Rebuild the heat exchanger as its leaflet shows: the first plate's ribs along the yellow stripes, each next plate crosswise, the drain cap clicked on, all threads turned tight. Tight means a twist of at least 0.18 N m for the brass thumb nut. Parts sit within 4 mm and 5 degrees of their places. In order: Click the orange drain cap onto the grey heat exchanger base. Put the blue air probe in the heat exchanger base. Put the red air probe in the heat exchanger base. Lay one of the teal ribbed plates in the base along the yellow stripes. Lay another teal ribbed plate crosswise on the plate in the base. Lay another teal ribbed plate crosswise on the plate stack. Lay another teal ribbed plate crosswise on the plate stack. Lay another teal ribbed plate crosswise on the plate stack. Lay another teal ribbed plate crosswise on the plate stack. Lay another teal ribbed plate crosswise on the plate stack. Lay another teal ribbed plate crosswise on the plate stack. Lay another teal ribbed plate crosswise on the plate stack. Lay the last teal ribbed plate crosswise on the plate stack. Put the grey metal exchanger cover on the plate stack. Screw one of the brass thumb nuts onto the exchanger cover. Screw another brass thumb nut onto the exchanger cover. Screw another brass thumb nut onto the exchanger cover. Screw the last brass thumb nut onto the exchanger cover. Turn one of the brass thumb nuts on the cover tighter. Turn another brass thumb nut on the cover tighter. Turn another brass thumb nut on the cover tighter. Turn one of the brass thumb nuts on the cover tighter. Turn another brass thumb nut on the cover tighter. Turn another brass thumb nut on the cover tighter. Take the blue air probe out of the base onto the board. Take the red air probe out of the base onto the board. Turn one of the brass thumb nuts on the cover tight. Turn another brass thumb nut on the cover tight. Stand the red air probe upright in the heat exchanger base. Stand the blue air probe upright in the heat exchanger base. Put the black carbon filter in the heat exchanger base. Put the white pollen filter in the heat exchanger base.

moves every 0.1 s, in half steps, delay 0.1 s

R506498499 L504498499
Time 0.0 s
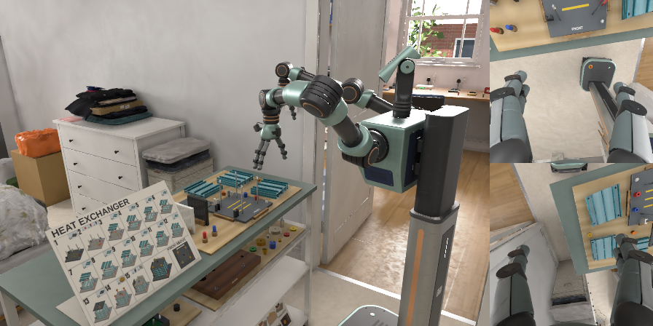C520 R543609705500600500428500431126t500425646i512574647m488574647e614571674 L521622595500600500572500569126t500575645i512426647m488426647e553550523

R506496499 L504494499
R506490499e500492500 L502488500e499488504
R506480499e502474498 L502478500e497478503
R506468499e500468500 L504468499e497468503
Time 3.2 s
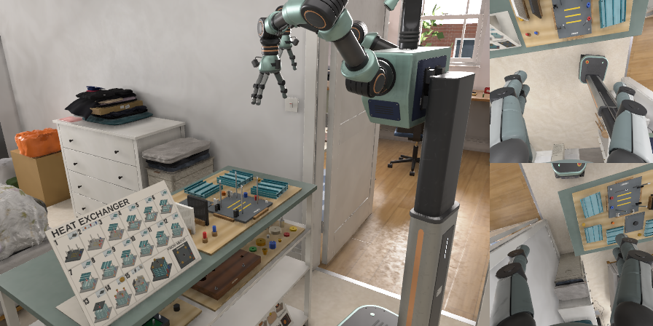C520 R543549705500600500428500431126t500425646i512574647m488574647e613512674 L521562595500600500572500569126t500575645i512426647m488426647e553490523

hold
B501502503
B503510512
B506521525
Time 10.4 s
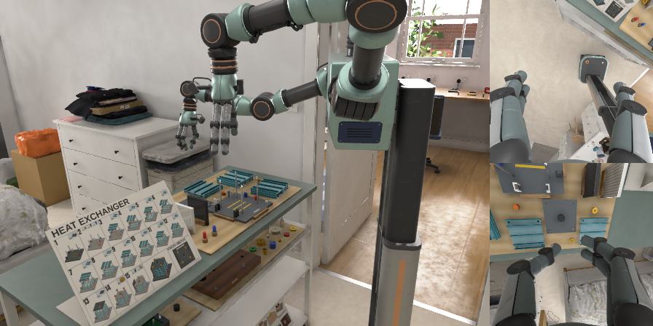C520 R437621641490599487448483417029t500476646i512522647m488522647e517576625 L488562464500600500518500598126t500575645i512426647m488426647e557490425

R554580553506506493500
R558578552506504493500
R563574551506504493500
R565570549507504495500
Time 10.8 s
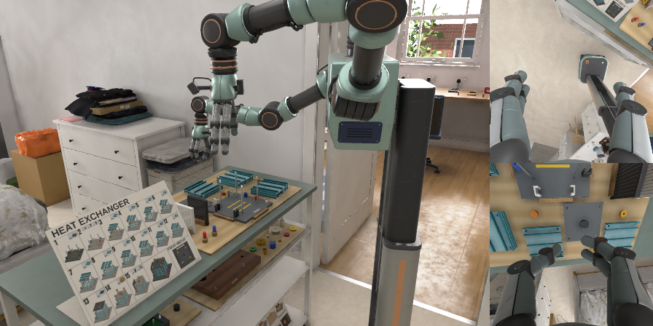C520 R449638652495599491444489418029t500476646i512523647m488523647e526587630 L488562464500600500518500598126t500575645i512426647m488426647e557490425

R569570548507502495500
R571564549510500494500
R572564547510500494500
R554576532507500497500
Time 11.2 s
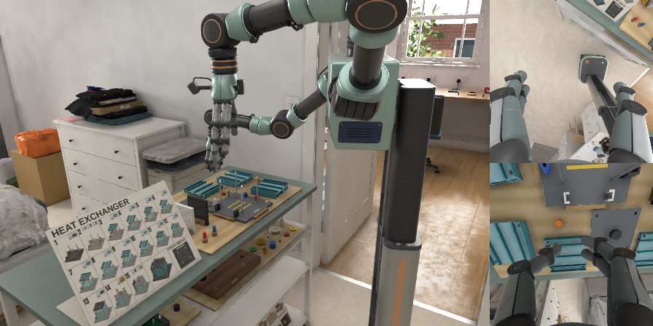C520 R464654663499600497442497418029t500476646i512523647m488523647e537597635 L488562464500600500518500598126t500575645i512426647m488426647e557490425

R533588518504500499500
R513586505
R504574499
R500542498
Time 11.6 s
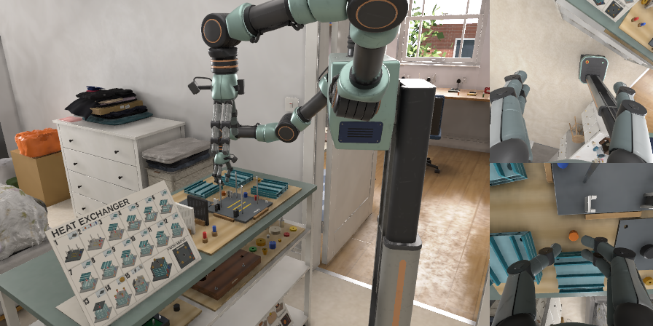C520 R470672667500600500442500418029t500476646i512523647m488523647e542601635 L489562464500600500518500598126t500575645i512426647m488426647e557490425

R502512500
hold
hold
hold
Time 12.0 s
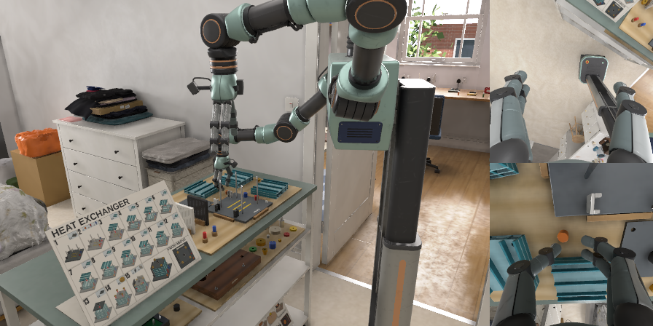C520 R470676667500600500442500418029t500476646i512523647m488523647e541600635 L488562464500600500518500598126t500575645i512426647m488426647e557490425

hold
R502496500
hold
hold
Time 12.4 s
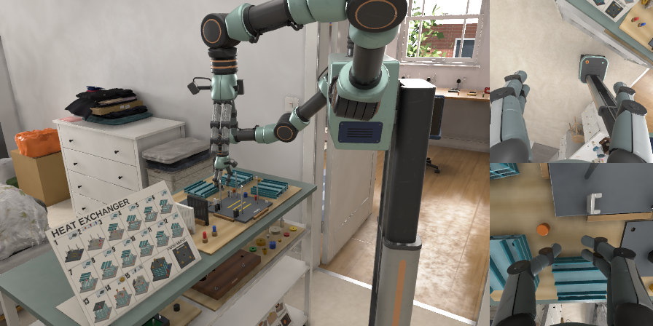C520 R470676667500600500442500418029t500476646i512523647m488523647e541600635 L488562464500600500518500598126t500575645i512426647m488426647e557490425

hold
R513478505500506500500
R526462514500514500500
R547474527500526500500
R562496534500534500500
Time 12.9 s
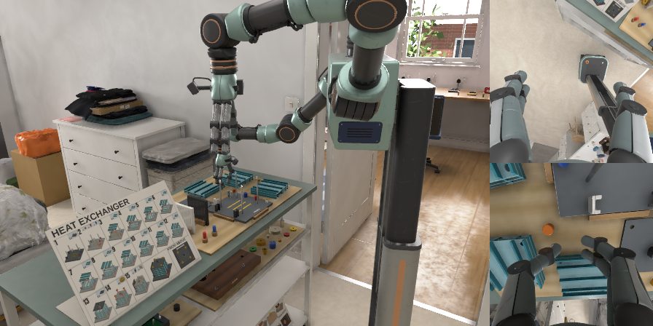C520 R472672668500600500438500421029t500476646i512523647m488523647e544602636 L488562464500600500518500598126t500575645i512426647m488426647e557490425

R551516528500528500500
R530526515498518500500
R513520507
R504506501500502500500
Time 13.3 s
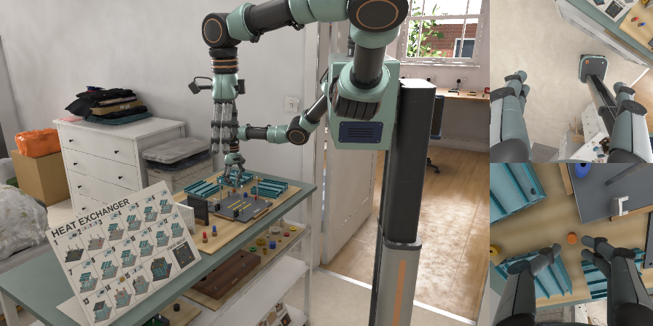C520 R482674674500600500424500435029t500476646i512523647m488523647e553605641 L489562464500600500518500598126t500575645i512426647m488426647e557490425

R500498498
hold
hold
hold
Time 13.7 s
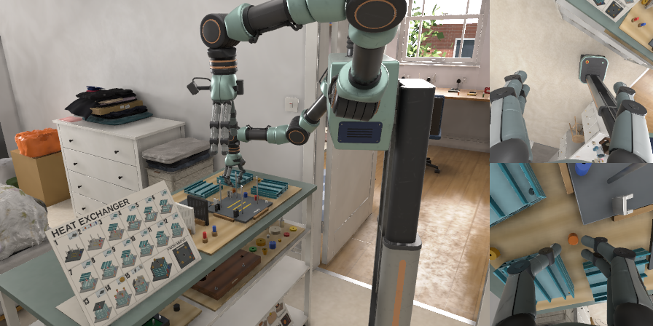C520 R482675674500600500423500436029t500476646i512523647m488523647e554605641 L488562464500600500518500598126t500575645i512426647m488426647e557490425

hold
hold
R502500498
hold
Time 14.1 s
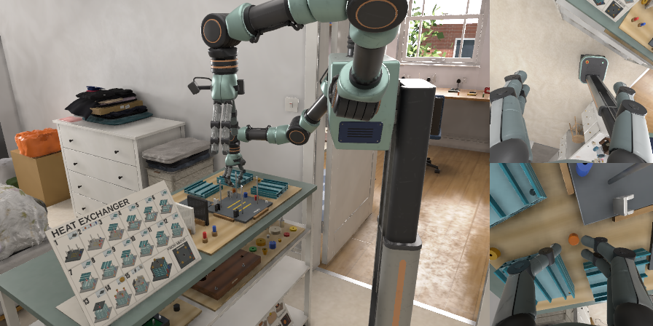C520 R482675674500600500423500436029t500476646i512523647m488523647e554605641 L488562464500600500518500598126t500575645i512426647m488426647e557490425

hold
hold
R502514500
R500528500
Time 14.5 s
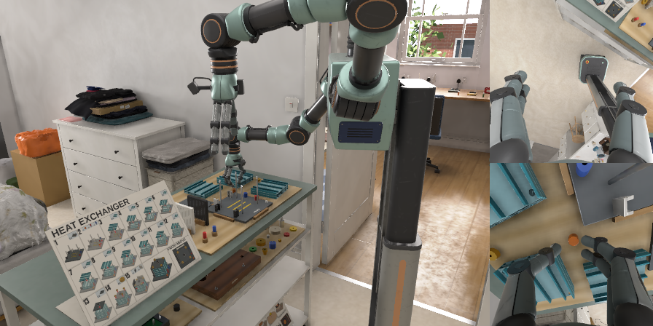C520 R482676674500600500423500436029t500476646i512523647m488523647e554606641 L488562464500600500518500598126t500575645i512426647m488426647e557490425

R500532500
R500526500
R502516500
hold
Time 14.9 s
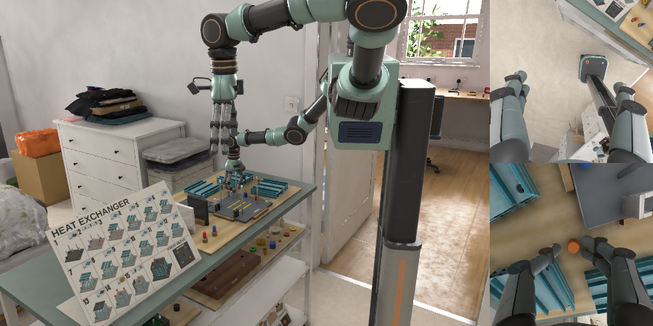C520 R482683674500600500423500436029t500476646i512523647m488523647e551605639 L488562464500600500518500598126t500575645i512426647m488426647e557490425

hold
hold
Rt500505500i500496500m500496500
Rt500506500i500495500m500495500
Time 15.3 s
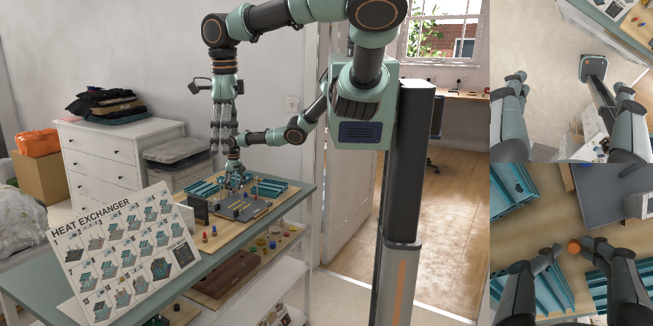C520 R482683674500600500423500436029t500476646i512523647m488523647e551605639 L488562464500600500518500598126t500575645i512426647m488426647e557490425

Rt500506500
Rt500506500i500495500m500495500
Rt500506500i500495500m500495500
Rt500506500i500495500m500495500
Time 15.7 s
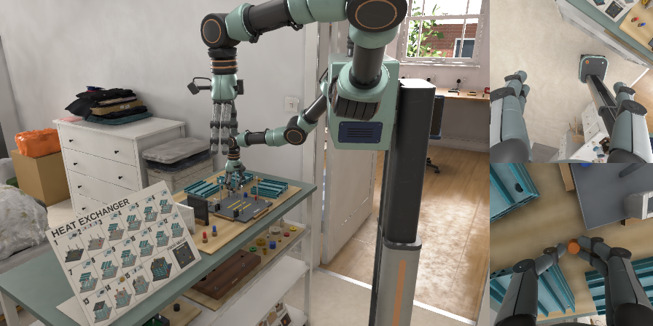C520 R482683674500600500423500436016t500484646i512517647m488517647e551605639 L488562464500600500518500598126t500575645i512426647m488426647e557490425

Rt500501500i500495500m500495500
R502498498t500505498i500497499m500497499
Rt500513494i500491496m500491496
Rt500521489i500486493m500486493
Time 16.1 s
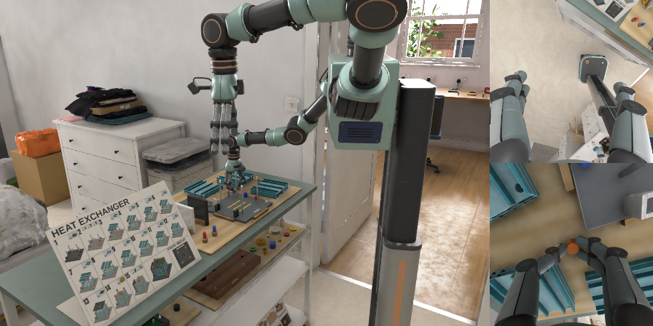C520 R482683674500600500423500436012t500485646i512514647m488514647e551605639 L488562464500600500518500598126t500575645i512426647m488426647e557490425

R504492501t500521489i500485493m500485493
R513466505m500484493
R528440512
R559438529
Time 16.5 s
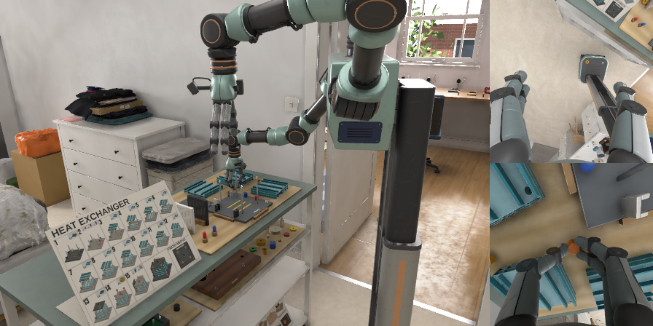C520 R484678675500600500423500436008t500488645i512513646m488514646e553606640 L488562464500600500518500598126t500575645i512426647m488426647e557490425

R589446544
R602458549
R607464552
R607466554
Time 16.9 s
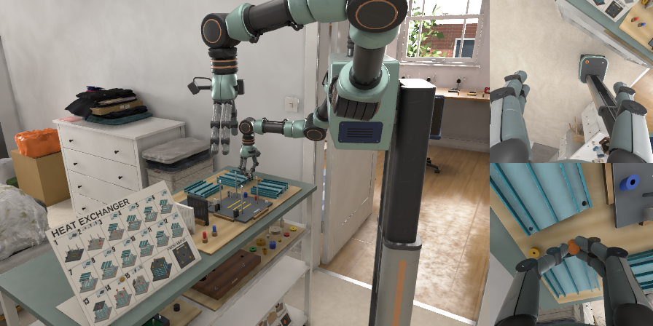C520 R502668684500600500423500436008t500488645i512513646m488514646e573605652 L489562464500600500518500598126t500575645i512426647m488426647e557490425

R603468552
R587484542
R569502532
R537506516
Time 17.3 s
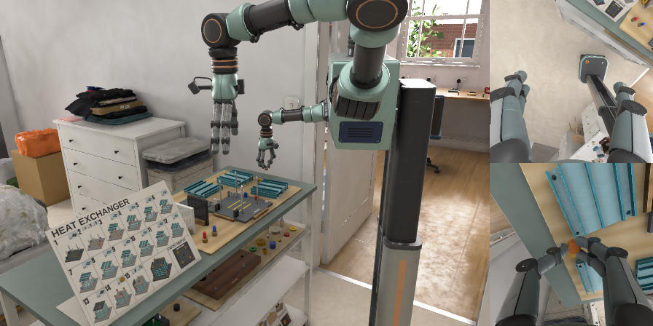C520 R523663694500600500423500436008t500488645i512513646m488514646e594590666 L489562464500600500518500598126t500575645i512426647m488426647e557490425

hold
hold
hold
B500501500
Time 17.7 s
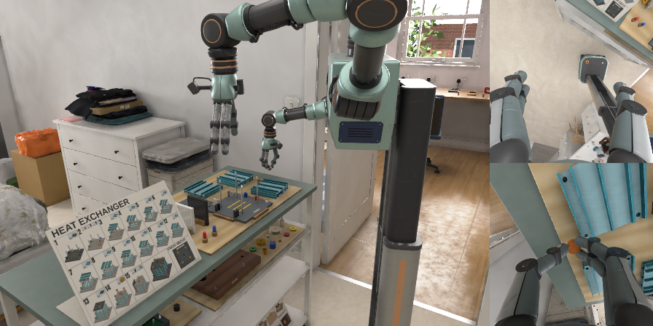C520 R525664696500600500423500436008t500488645i512513646m488514646e598586668 L488562464500600500518500598126t500575645i512426647m488426647e557490425

B496508503
B490520508
B483533513
B477544517
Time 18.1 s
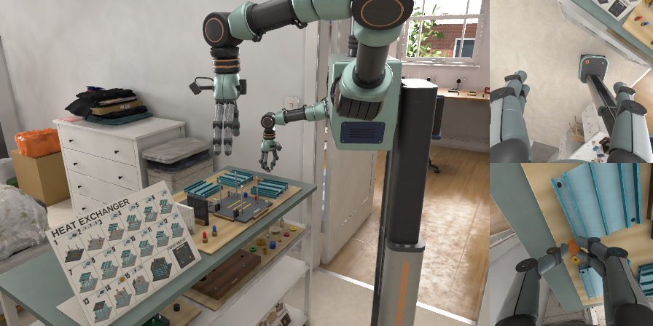C520 R524665691500600499424499435008t500488645i512513646m488514646e598586665 L491561459500600499516501599126t500575645i512426647m488426647e559490421

B474549519
B474551520
B477546518
B481536514
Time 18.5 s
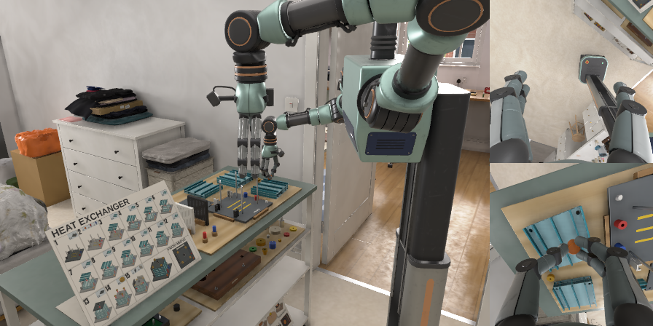C520 R524663660500600500428500430008t500488645i512513646m488514646e598586643 L504562426500600501510499599126t500575645i512426647m488426647e573491396

B487525510
B495511505
hold
hold
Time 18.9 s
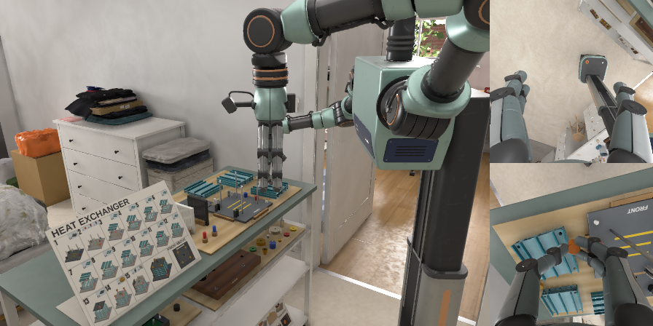C520 R524663649500600500430500429008t500488645i512513646m488514646e598587630 L510562415500600500508500600126t500575645i512426647m488426647e581489384

hold
hold
R506492493502500500500
hold
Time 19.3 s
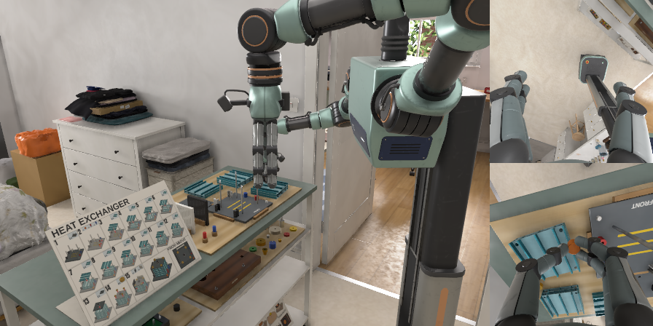C520 R523664651500600500430500429008t500488645i512513646m488514646e598586630 L509562417500600500508500600126t500575645i512426647m488426647e581490384

hold
hold
hold
R495472485500482500500
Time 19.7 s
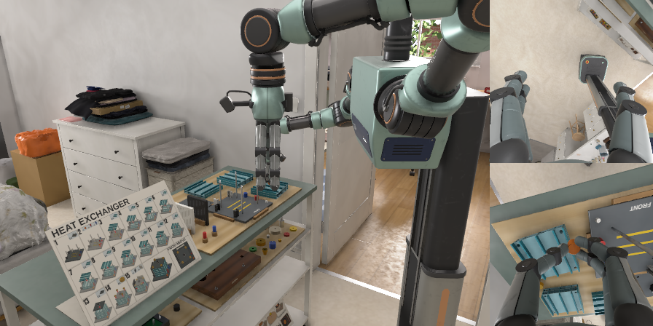C520 R523664650500600500430500429008t500488645i512513646m488514646e598586630 L509562416500600500508500600126t500575645i512426647m488426647e581490384

R490444463500460500500
R481450436500438500500
R475480421498428500500t500519491m500483492
R480538442498448500500
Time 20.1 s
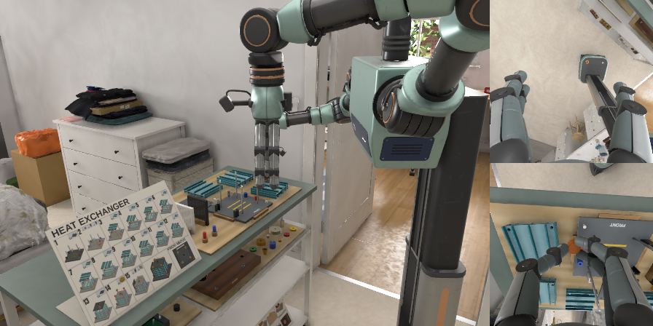C520 R520656641500600500459500409008t500488645i512513646m488514646e598583632 L509562416500600500508500600126t500575645i512426647m488426647e581490384

R492590480500480500500
R500596498
R503572503
R504538501
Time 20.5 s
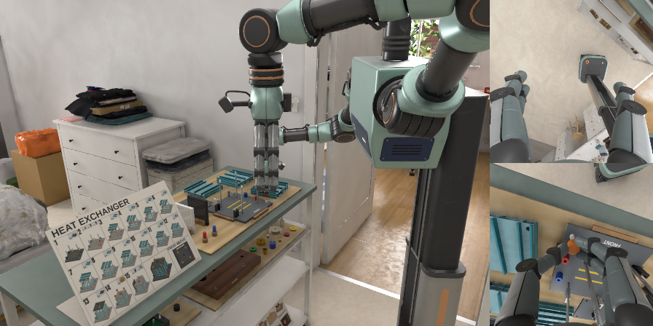C520 R518672636501600500473500404008t500488645i512513646m488514646e594599621 L509562416500600500508500600126t500575645i512426647m488426647e581490384

hold
hold
hold
hold
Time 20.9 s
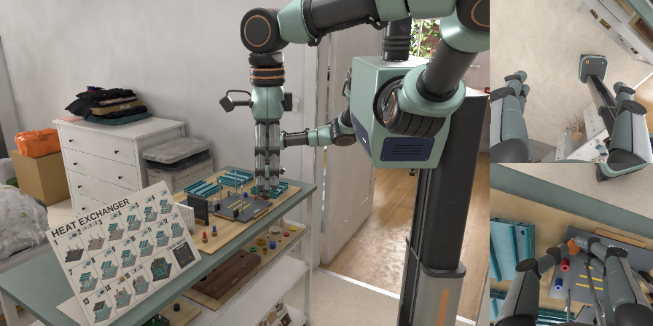C520 R518675636500600500473500404008t500488645i512513646m488514646e594602618 L509562416500600500508500600126t500575645i512426647m488426647e581490384

hold
hold
R500498502
hold
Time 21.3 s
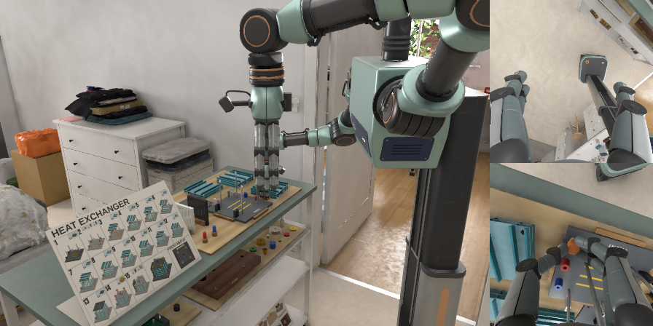C520 R518676636500600500473500404008t500488645i512513646m488514646e594602618 L509562416500600500508500600126t500575645i512426647m488426647e581490384

hold
hold
R502500498
R505502497
R505504497
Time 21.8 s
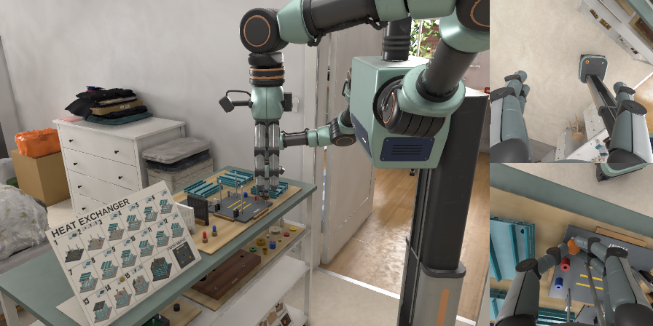C520 R518676636500600500473500404008t500488645i512513646m488514646e593602618 L509562416500600500508500600126t500575645i512426647m488426647e581490384

R504506499
R502508500
R502508500
R502508500
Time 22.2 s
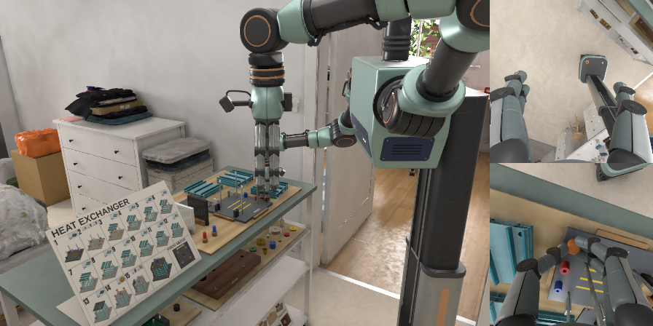C520 R518678636500600500473500404008t500488645i512513646m488514646e593602617 L509562416500600500508500600126t500575645i512426647m488426647e581490384

R502510498
R502506498
hold
R502500500
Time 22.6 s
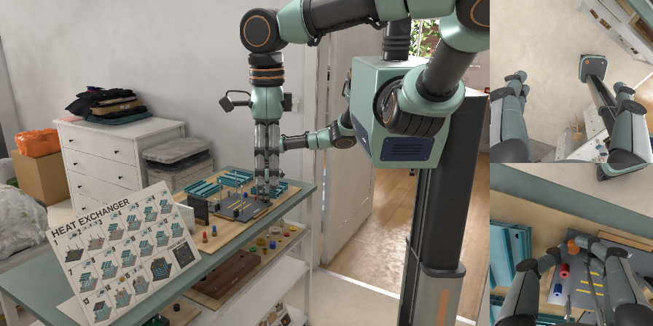C520 R518679636500600500473500404008t500488645i512513646m488513646e593603616 L509562416500600500508500600126t500575645i512426647m488426647e581490384

hold
hold
R502504498t500521490i500484494m500483493
R502510498
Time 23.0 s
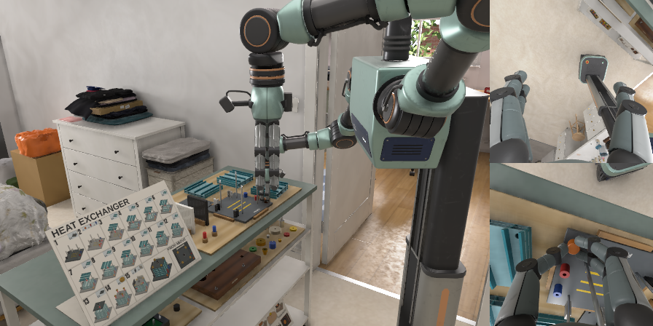C520 R518679636500600500473500404008t500488645i512513646m488513646e593603616 L509562416500600500508500600126t500575645i512426647m488426647e581490384

R502516498
R502520498
R502522500
R502524500t500522489m500484494
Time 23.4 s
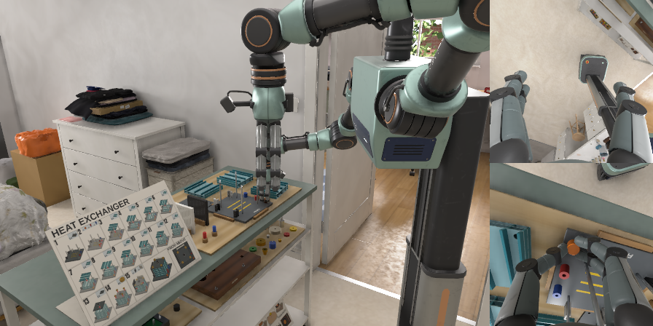C520 R518680636500600500473500404008t500488645i512513646m488513645e592604616 L510562415500600500508500600126t500575645i512426647m488426647e581490384

hold
R502518498
R504512499
R504504499
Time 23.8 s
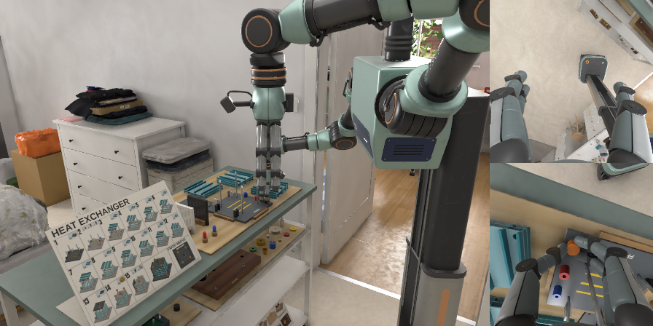C520 R518681636500600500473500404008t500487645i512512646m488512645e592604615 L510562416500600500508500600126t500575645i512426647m488426647e581490384

R502498498
R502492498
R502490498
R502490498
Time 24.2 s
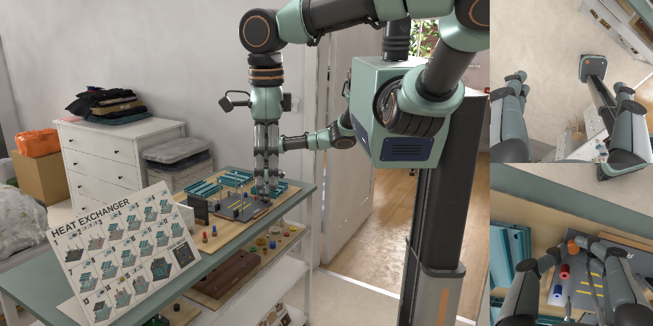C520 R518680636500600500473500404008t500488645i512513646m488513646e593604616 L509562416500600500508500600126t500575645i512426647m488426647e581490384

Ri500483493m500483493
hold
hold
R502496498
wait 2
